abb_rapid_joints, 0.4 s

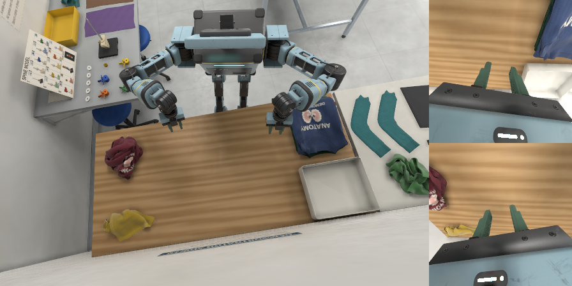R joints 129 49 -78 105 92 -102 33, 517 -253 253, 20 -2 -98, -38 92 -9, 40. L joints 135 48 -86 104 96 -97 55, 523 246 254, 20 0 -98, 1 100 0, 40. Torso joints 394. Base. Camera 933 60 1270, -32 -10 -94, -6 99 -9
T_ROB_R: MoveAbsJ [129.4,49.2,-78.5,105.4,92.4,-101.7,33.3], vmax, fine, tool0;
T_ROB_R: g_MoveTo 39.7;
T_ROB_L: MoveAbsJ [134.9,48.5,-85.8,103.8,95.6,-97.2,55.3], vmax, fine, tool0;
T_ROB_L: g_MoveTo 39.8;
Set_torso [393.7];
Set_base [0.0,0.0,0.0];

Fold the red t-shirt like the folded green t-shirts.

T_ROB_R: MoveAbsJ [129.4,49.1,-78.5,105.5,92.4,-101.7,33.3], vmax, fine, tool0;
T_ROB_L: MoveAbsJ [134.9,48.5,-85.8,103.9,95.6,-97.2,55.2], vmax, fine, tool0;
Set_base [23.1,-70.0,-2.1];
